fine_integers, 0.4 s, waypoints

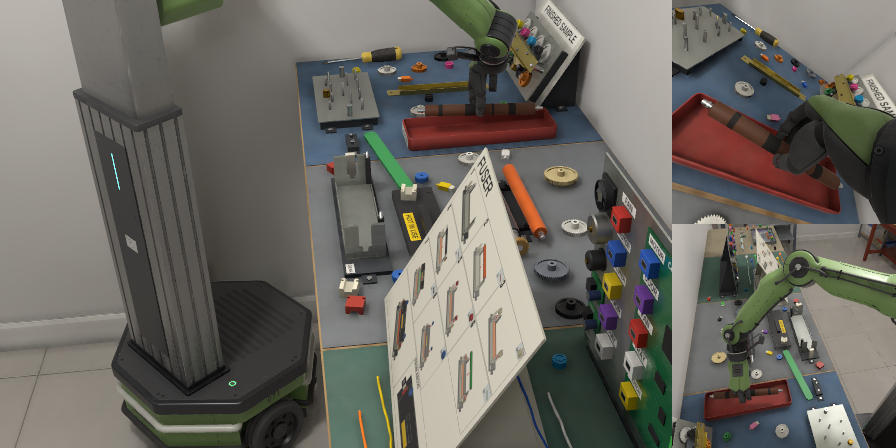R 406 -528 66, 0 0 -100, 71 71 0, 19, tips 15 30 124, 25 64 125, 6 65 125, -10 43 56. Base. Camera -903 -1585 843, 55 65 -53, 74 -67 -6
40615,-52779,6608,-11981,-28997,-15,1909,1490,3036,12406,2454,6434,12516,615,6456,12496,-994,4296,5563,0,0,0

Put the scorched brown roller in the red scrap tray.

40510,-52684,5217,-11987,-29007,0,436,1600,4340,12043,2371,5842,12343,636,5844,12297,-991,4259,5596,3,0,-1
